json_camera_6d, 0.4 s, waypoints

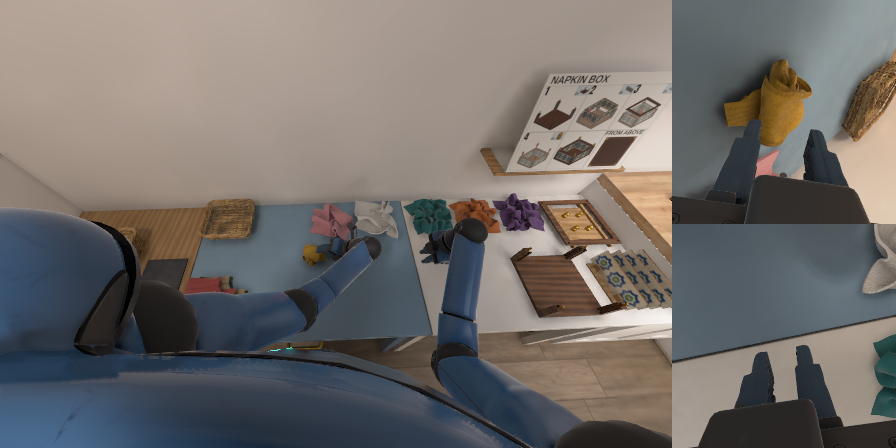R 307 110 827, -19 40 90, -6 -92 40, 22. L -46 108 936, -70 14 70, -66 -49 -56, 39. Base. Camera 1690, 0 -56 -83
{"right": {"position": [0.307, 0.110, 0.827], "rotation": [-0.981, -0.023, -0.193, -0.057, -0.915, 0.399], "gripper": 0.022}, "left": {"position": [-0.046, 0.108, 0.936], "rotation": [-0.267, 0.861, -0.433, -0.664, -0.490, -0.564], "gripper": 0.039}, "base": [0.000, 0.000, 0.000]}

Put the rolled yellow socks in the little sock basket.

{"right": {"position": [0.307, 0.110, 0.827], "rotation": [-0.981, -0.023, -0.193, -0.057, -0.915, 0.399], "gripper": 0.022}, "left": {"position": [-0.062, 0.093, 0.929], "rotation": [-0.177, 0.885, -0.431, -0.817, -0.376, -0.437], "gripper": 0.052}, "base": [0.000, 0.000, 0.000]}
